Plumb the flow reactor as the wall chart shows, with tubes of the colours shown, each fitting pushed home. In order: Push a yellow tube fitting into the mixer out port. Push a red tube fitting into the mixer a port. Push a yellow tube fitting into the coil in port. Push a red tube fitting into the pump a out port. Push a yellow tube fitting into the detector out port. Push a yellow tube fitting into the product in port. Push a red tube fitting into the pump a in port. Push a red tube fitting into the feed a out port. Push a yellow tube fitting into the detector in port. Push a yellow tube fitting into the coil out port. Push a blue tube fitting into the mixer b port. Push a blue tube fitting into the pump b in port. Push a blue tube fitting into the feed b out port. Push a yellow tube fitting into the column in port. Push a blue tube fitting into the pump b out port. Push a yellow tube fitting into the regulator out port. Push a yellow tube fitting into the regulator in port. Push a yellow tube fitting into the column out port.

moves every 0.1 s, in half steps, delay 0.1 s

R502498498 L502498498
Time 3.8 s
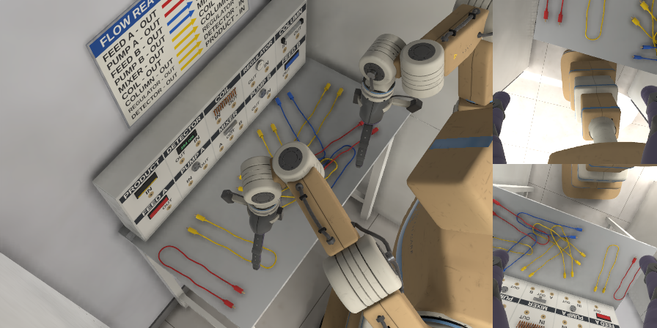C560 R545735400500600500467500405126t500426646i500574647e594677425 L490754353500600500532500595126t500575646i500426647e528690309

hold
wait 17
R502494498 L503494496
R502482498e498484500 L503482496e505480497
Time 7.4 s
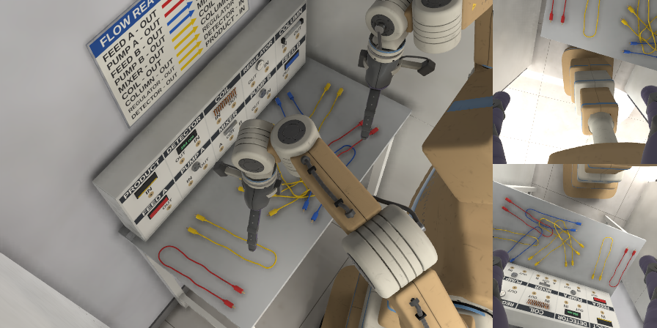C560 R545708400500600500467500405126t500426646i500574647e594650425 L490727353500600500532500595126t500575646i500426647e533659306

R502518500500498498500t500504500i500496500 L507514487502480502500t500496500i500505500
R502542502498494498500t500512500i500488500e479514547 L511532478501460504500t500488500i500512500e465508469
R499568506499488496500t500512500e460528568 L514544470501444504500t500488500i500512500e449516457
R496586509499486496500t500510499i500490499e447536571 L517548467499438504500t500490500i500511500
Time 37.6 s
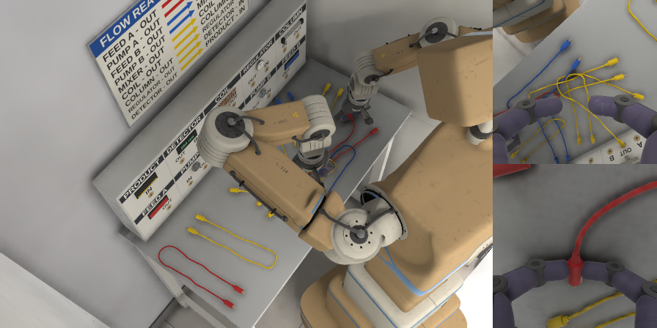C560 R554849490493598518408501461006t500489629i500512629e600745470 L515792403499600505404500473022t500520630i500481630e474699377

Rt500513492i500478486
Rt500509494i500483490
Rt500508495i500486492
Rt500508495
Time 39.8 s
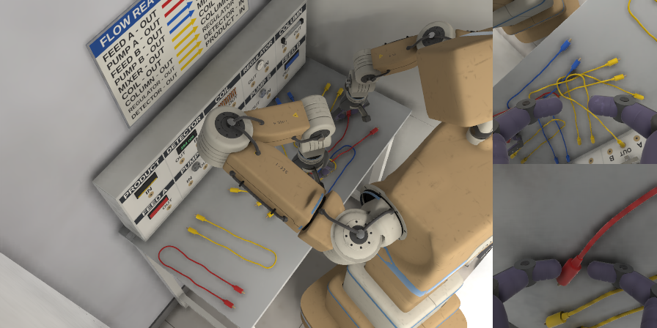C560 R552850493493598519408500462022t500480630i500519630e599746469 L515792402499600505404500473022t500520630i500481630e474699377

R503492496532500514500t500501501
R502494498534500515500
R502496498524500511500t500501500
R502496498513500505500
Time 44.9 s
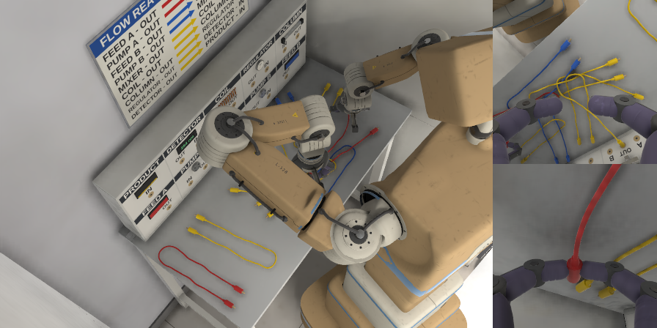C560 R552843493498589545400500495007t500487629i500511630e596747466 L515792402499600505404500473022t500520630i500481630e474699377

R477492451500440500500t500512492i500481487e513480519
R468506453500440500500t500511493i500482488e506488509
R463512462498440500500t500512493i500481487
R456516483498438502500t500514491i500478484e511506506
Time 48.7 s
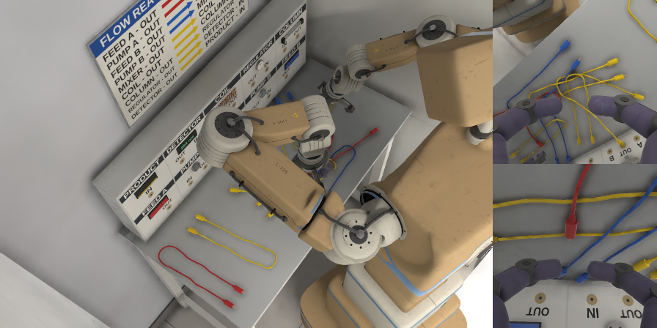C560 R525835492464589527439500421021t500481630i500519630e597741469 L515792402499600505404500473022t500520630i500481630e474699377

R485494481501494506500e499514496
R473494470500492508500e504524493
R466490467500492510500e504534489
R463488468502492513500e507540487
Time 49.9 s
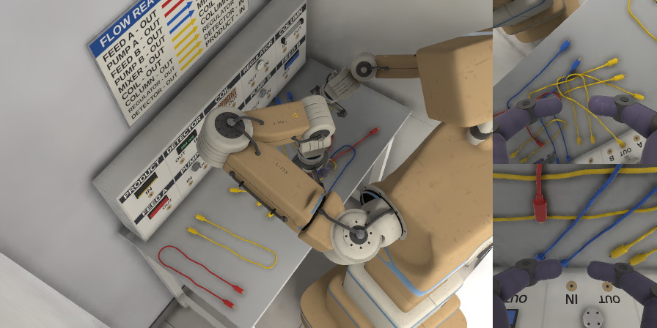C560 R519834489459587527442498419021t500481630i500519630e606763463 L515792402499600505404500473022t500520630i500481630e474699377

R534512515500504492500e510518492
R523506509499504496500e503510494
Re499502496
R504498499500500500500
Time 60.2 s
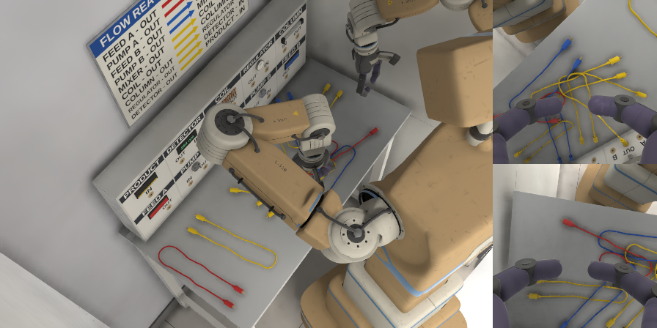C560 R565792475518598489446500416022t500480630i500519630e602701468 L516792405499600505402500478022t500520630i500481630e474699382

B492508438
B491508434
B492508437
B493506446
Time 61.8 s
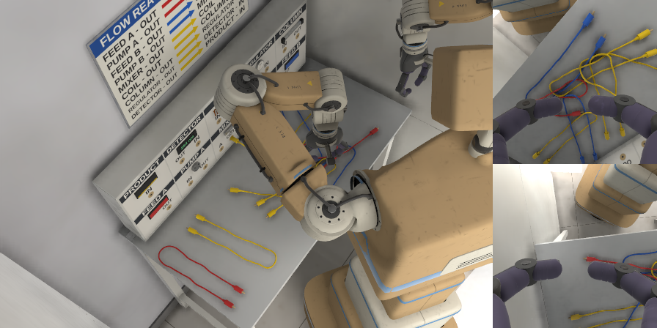C560 R591792472514598485427500431022t500480630i500519630e625701455 L525798422500600501402500478022t500520630i500481630e480703405

L494546552493438496500
L494546552493438495500
L494544552493438495500
L494544550495440495500
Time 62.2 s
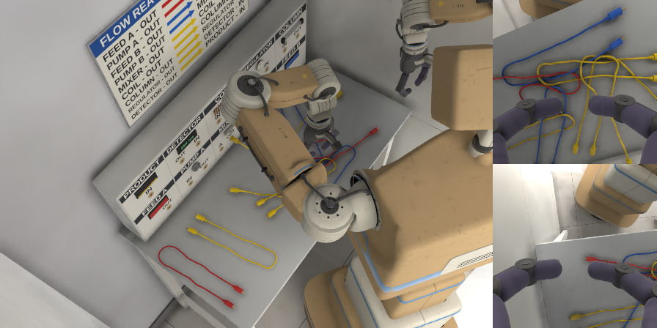C560 R591792472514598485427500431022t500480630i500519630e625701455 L523808433504600495421500439022t500520630i500481630e481713409

L494546552495440493500e514540511
L494544550497440493500
L494546550498440491500
L494546550498440491500
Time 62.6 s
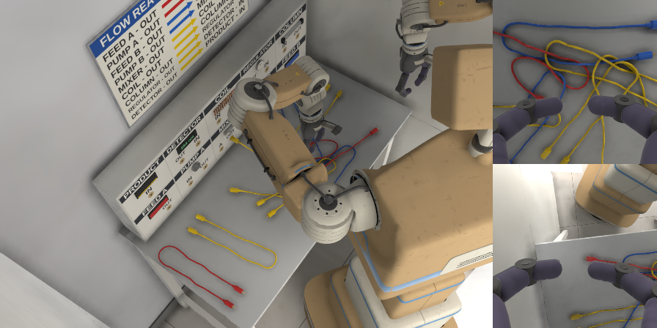C560 R591792472514598485427500431022t500480630i500519630e625701455 L522817444511599494454499411022t500520630i500481630e484721411

L494546550500440492500
L495546548500438492500
L495546546502440490500
L495548544504440491500
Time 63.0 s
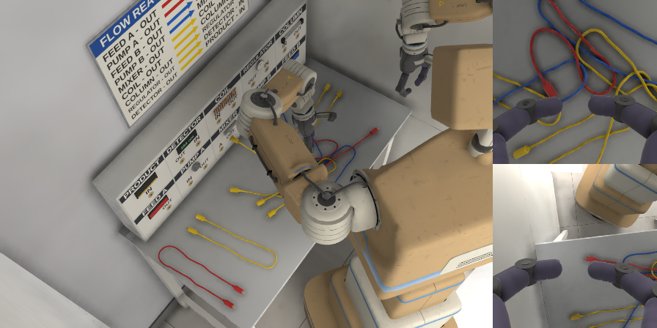C560 R591792472514598485427500431022t500480630i500519630e625701455 L521829456520598499501499400022t500520630i500481630e489734412

L494548542504442491500
L495546536504450493500
L497536526503464494500
L499522514502480498500
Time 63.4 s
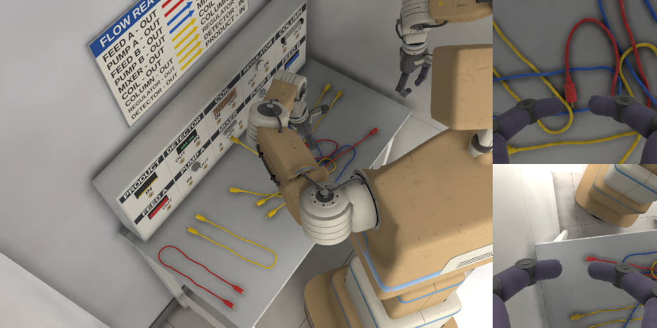C560 R591792472514598485427500431022t500480630i500519630e625701456 L520838464524597507533499405022t500520630i500481630e492742411

hold
hold
L501496494502500500500
L501496496
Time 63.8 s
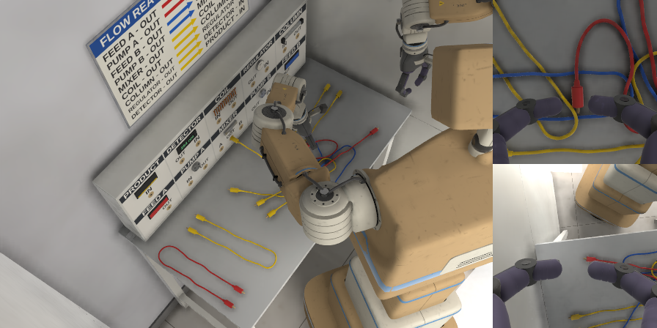C560 R591792472514598485427500431022t500480630i500519630e625701455 L520840465524597510538500407022t500520630i500481630e494744411

hold
hold
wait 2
L503496494
hold
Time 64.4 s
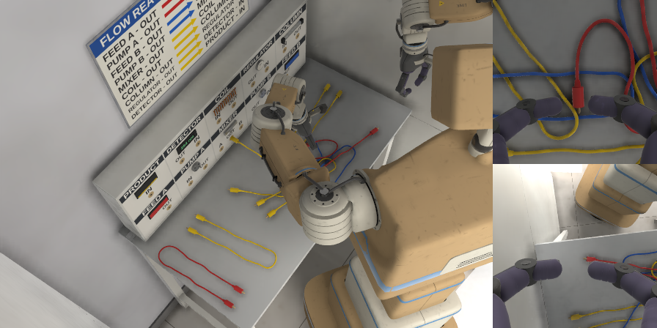C560 R591792472514598485427500431022t500480630i500519630e625701455 L520840465524597510538500407022t500520630i500481630e494744411

hold
L501496494
hold
hold
L504522493t500497500i500502499
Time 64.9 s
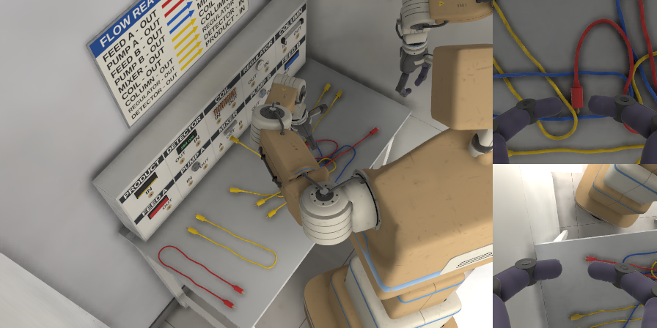C560 R591792472514598485427500431022t500480630i500519630e625701455 L520840465524597510538500407022t500520630i500481630e493744411

L506548489t500493498i500508497
L506552489t500497500i500504499
L504534493t500495498i500508497
L503514496t500502502i500497502
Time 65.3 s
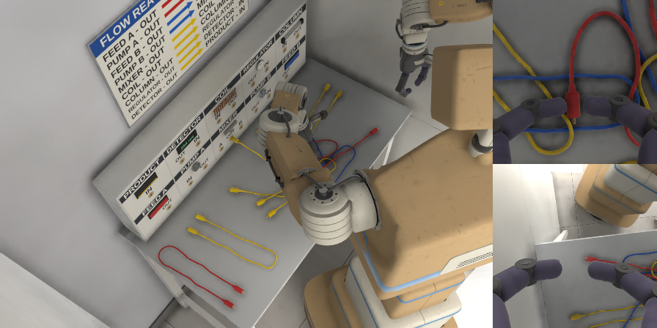C560 R591792472514598485427500431022t500480630i500519630e625701455 L520848464524597510538500407012t500515629i500486629e500750411

hold
Lt500504502i500494503
hold
Li500496502
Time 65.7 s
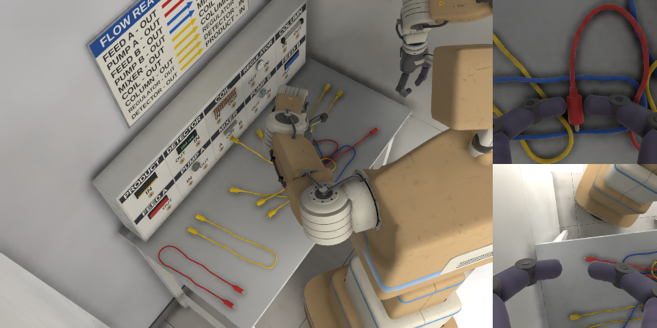C560 R591792472514598485427500431022t500480630i500519630e625701455 L520850464524597510537500407015t500516630i500484630e501751411

Lt500495501i500503501
L501498496i500504500
Lt500495500i500505500
Lt500499500i500502500
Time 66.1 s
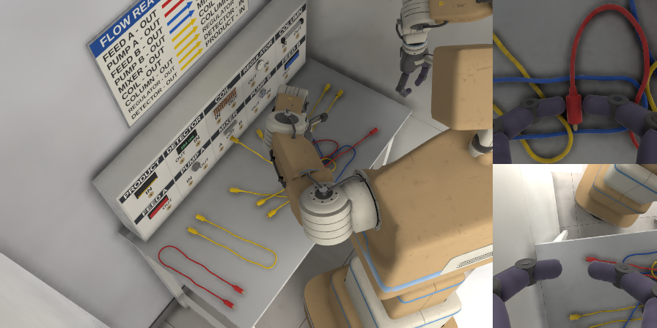C560 R591792472514598485427500431022t500480630i500519630e625701455 L520850465524597510538500407012t500514630i500485631e501751411

Lt500496497i500509495
Lt500488492i500521487
Lt500481486i500530477
Lt500483488i500527481
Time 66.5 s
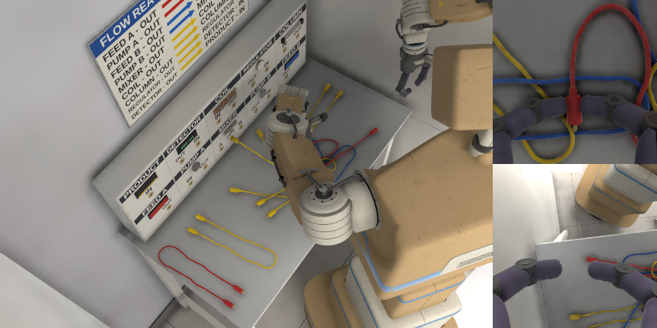C560 R591792472514598485427500431022t500480630i500519630e625701455 L520850465524597510538500407007t500512629i500488629e502751411

Lt500485490i500524484
Lt500483489i500527481
L503496494t500482487i500529478
L513494498
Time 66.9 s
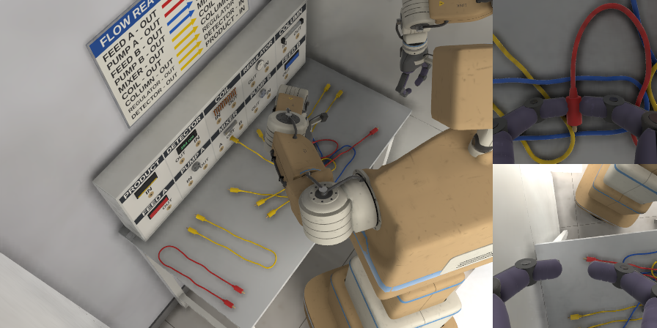C560 R591792472514598485427500431022t500480630i500519630e625701456 L520850465524597510538500407007t500511628i500488629e501751411

L518490500
L515482499i500528479
L505470495500502500500t500485491i500524484
L498454489500510500500t500489493i500520488
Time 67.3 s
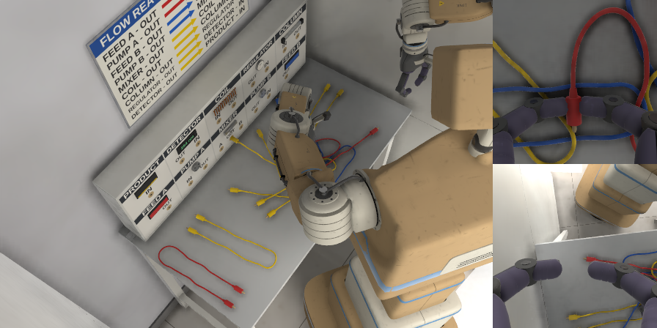C560 R591792472514598485427500431022t500480630i500519630e625701455 L523848466524597510538500407006t500511628i500488629e501749412

L497444475500522500500t500492496i500515493e449458500
L494442448500536500500e429452490
L489454420500544500500t500490494i500518490
L487472402498550500500t500487491i500521486
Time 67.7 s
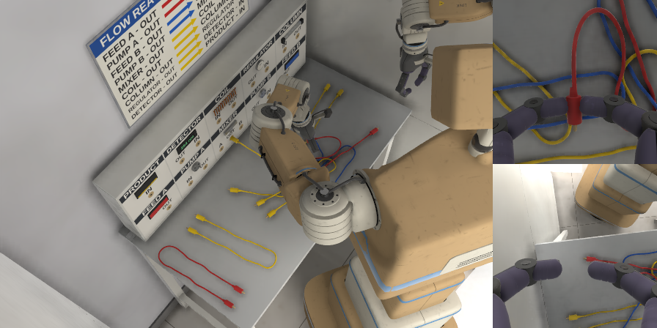C560 R591792472514598485427500431022t500480630i500519630e625701455 L522839461524597507524501403007t500512629i500488630e491743410

L486490393498552500500t500485489i500524483
L487502389498552500500t500483488i500526481
L487506391498552500500t500482486i500528478
L486508393498552500500t500481486i500529477e466494475
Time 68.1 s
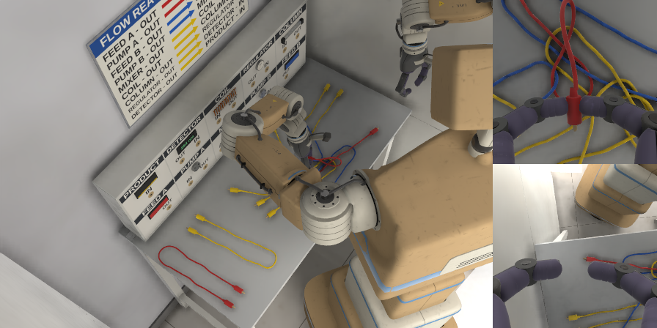C560 R591792472514598485427500431022t500480630i500519630e625701455 L519836440525597498489501401007t500511629i500488630e476739403

L482510395498552500500e468492475
L472516403498550500500e470494474
L457526426498546500500t500482487i500529478
L439538480498534500500t500484489i500526481
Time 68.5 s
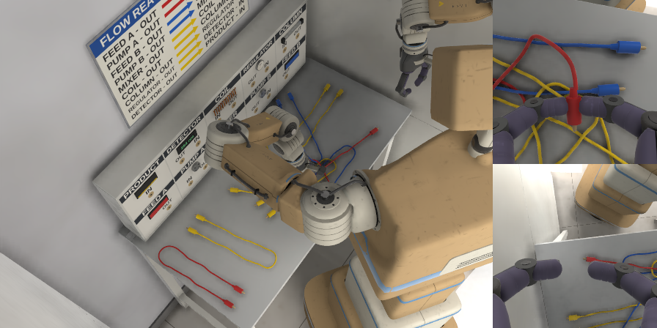C560 R591792472514598485427500431022t500480630i500519630e625702455 L515839419523597489454501411006t500511629i500488630e468738396

L429544521498522500500t500487492i500522486
L435534540t500490494i500518490
L450522537t500488492i500521487
L466512526t500486491i500522486
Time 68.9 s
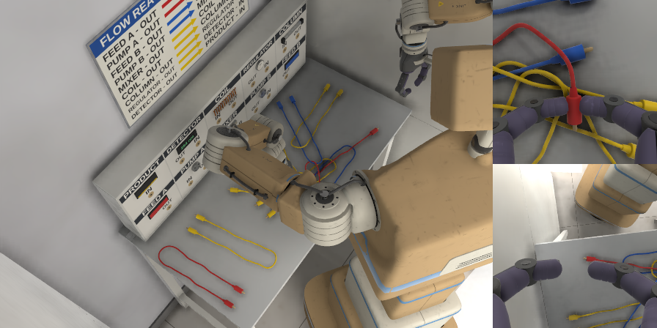C560 R591792472514598485427500431022t500480630i500519630e625702455 L501847420521596484440500420007t500511629i500488630e469740396

L481506515502500502500t500490494i500517490
L491500506
Lt500488492i500520488
Lt500485490i500523485
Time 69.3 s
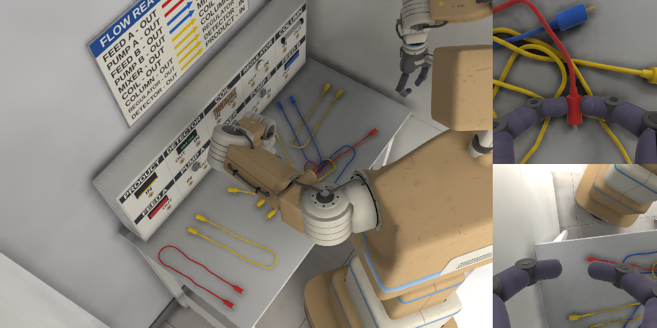C560 R591792472514598485427500431022t500480630i500519630e625701455 L496849424521597485439501420007t500512629i500488630e471741397

Lt500483489i500525482
Lt500482487i500528479
Lt500481486i500529478
L502496498t500480485i500530476
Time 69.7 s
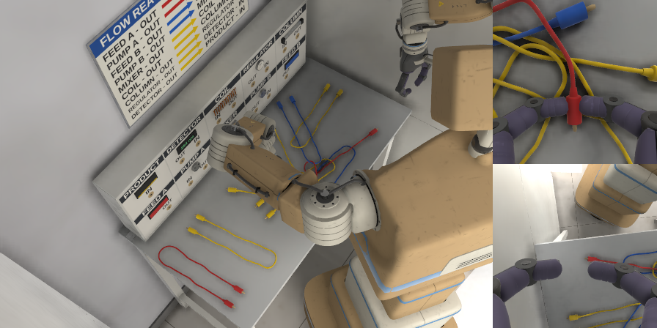C560 R591792472514598485427500431022t500480630i500519630e625702455 L496849424521597485439501420006t500511629i500488630e471741397

L500488498
L498478502
L493464503t500482487i500529478
L481466513t500485490i500525483
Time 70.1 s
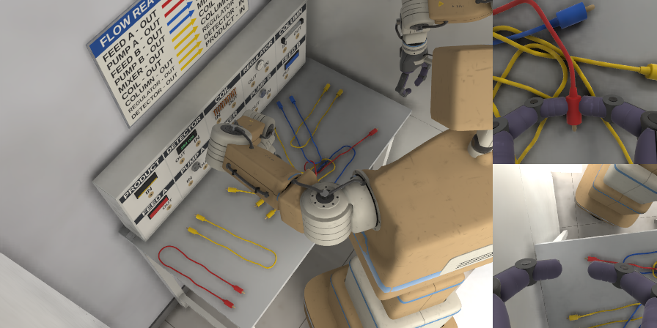C560 R591792472514598485427500431022t500480630i500519630e625701455 L495847424521597485439500420006t500511629i500488630e469739397

L460488529t500488493i500520488
L448510539t500491495i500516492
L450522537i500516491
L464522526t500489493i500517489
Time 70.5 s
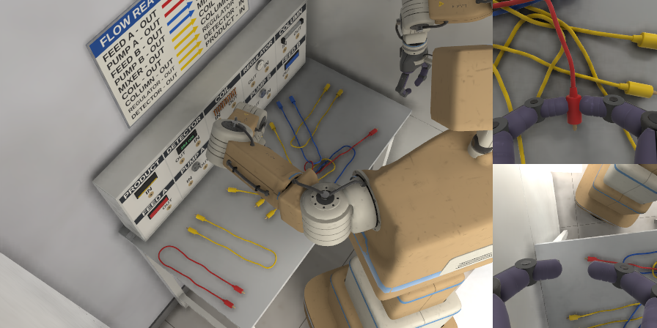C560 R591792472514598485427500431022t500480630i500519630e625701455 L486846431521597485440500420007t500511630i500488630e474741401

L477518516500500502500
L486510508t500490494i500516491
L495502503
L500498498
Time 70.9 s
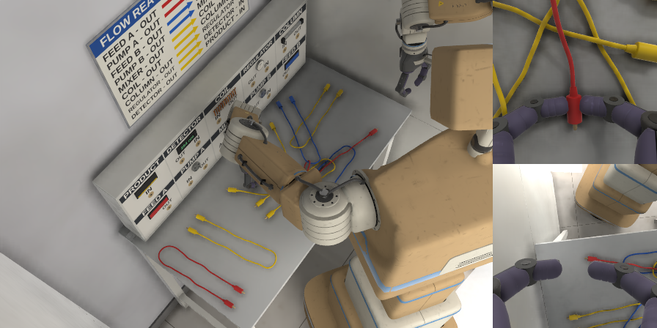C560 R591792472514598485427500431022t500480630i500519630e625701455 L481850434521597484440500420007t500511630i500488630e479745403

hold
hold
Lt500494496i500509495
Lt500499500i500501500
Lt500502500i500498500
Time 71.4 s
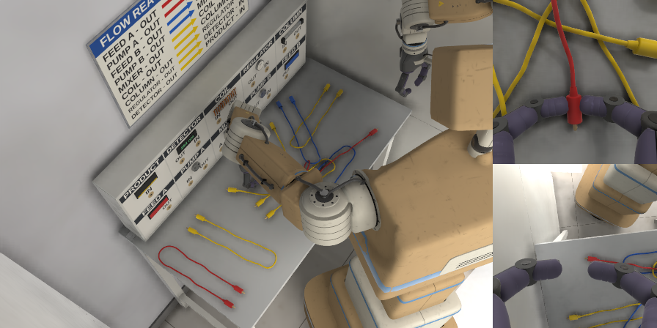C560 R591792472514598485427500431022t500480630i500519630e625701455 L481850434520597484440500420007t500512630i500488630e479745403

Lt500504500i500497500
Lt500507500i500494499
Lt500507500i500494500
Lt500506500i500496500
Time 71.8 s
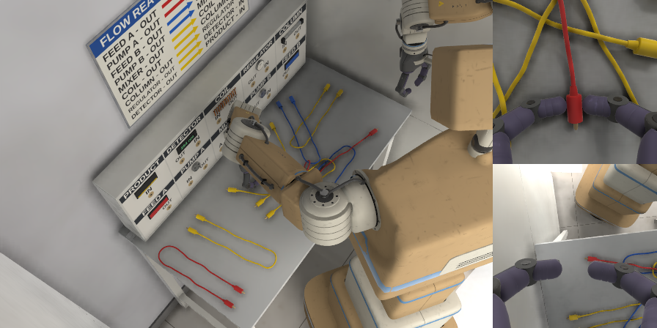C560 R591792472514598485427500431022t500480630i500519630e625701455 L481850435520597484440500420015t500516630i500484631e479745403

Lt500505500i500499500
L504498493505500507500t500503500
L504496493518500524500t500501500e453492468
L503492494529500538500t500499501e440488454
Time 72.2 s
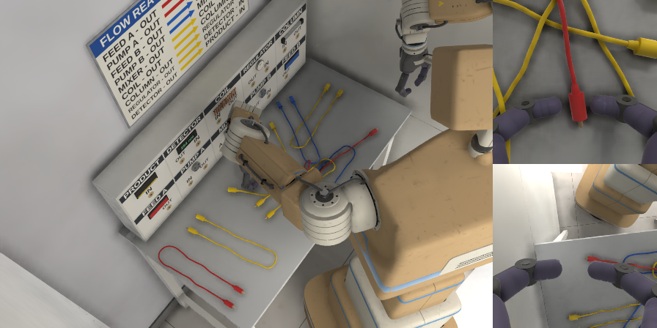C560 R591792472514598485427500431022t500480630i500519630e625701455 L481850434517598487440499420025t500522629i500481630e475743400

L502488498536500546500
L504490501536500546500t500495498i500505498
L504492501536500546500t500498500i500500501
L502496500536500546500
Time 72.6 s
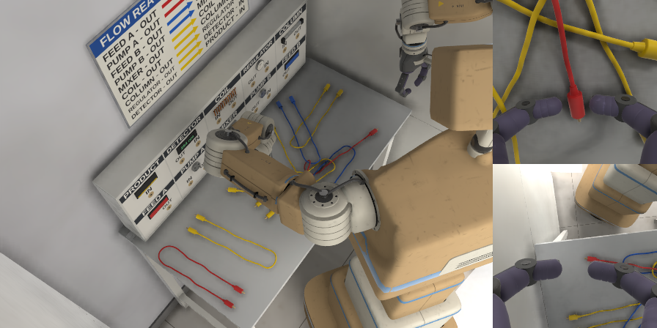C560 R591792472514598485427500431022t500480630i500519630e625701455 L481849435486599510440500420020t500519629i500483629e468743394

L502498500537500548500i500498501
L502498498533500541500
L502496498520502524500
hold
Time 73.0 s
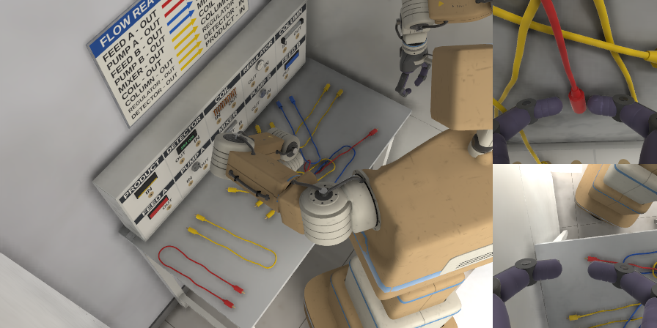C560 R591792472514598485427500431022t500480630i500519630e625701455 L480849435459586531440500420022t500519630i500481631e473749396

hold
hold
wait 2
L502498500
hold
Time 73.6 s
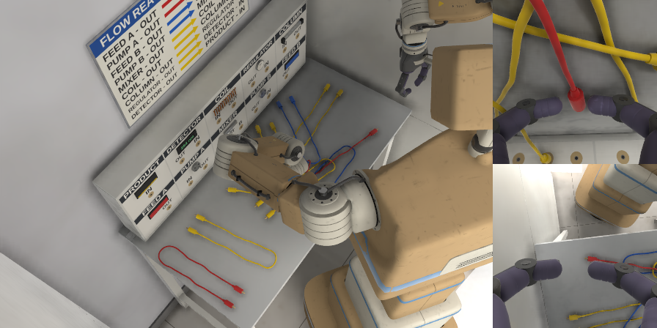C560 R591792472514598485427500431022t500480630i500519630e625701455 L480849435458585533439500421022t500519630i500481631e473749396

hold
hold
L503500494500486500500
L504502493500476500500
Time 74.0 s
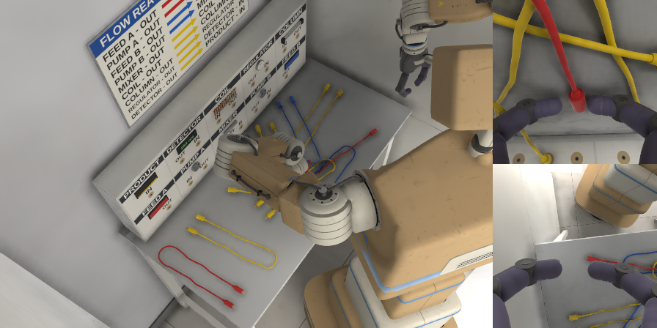C560 R591792472514598485427500431022t500480630i500519630e625701455 L480849435457585531442500419022t500519630i500481631e474750396

L503502494500482500500
L503498496500492502500
hold
hold
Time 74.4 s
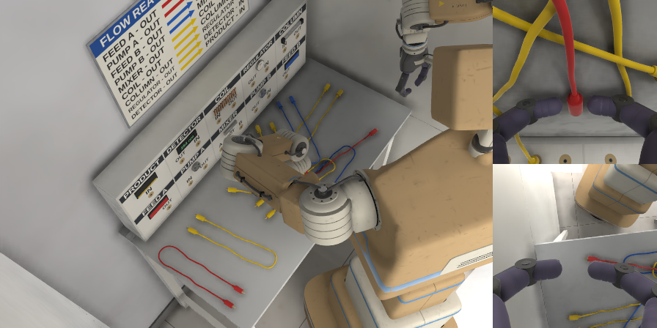C560 R591792472514598485427500431022t500480630i500519630e625701455 L480849435454585527449500414021t500519630i500481630e476752397

Lt500495500i500505500
hold
Li500505500
Lt500497500i500505500
